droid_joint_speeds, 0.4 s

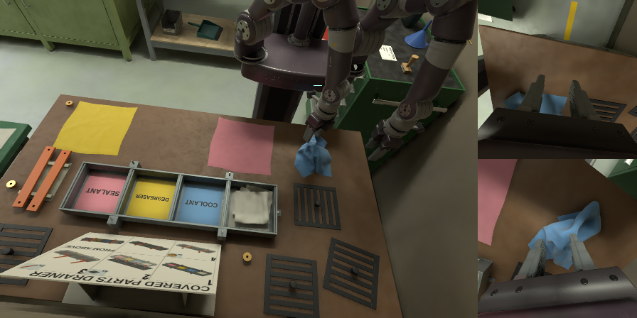R joints -49 28 27 103 0 21 9, 298 82 100, 0 1 -100, -63 78 0, 43. L joints 19 17 32 111 0 20 -109, 359 291 123, 0 0 -100, 100 0 0, 44. Torso joints 798. Base. Camera 890 -208 812, -53 2 -85, -9 99 8

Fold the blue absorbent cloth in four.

[0.14, -0.07, 0.01, 0.06, -0.02, 0.00, -0.83, 0.55, -0.13, 0.04, 0.03, -0.01, 0.00, -0.07, 0.13, 0.53, 0.000, 0.000, 0.000, 0.000]
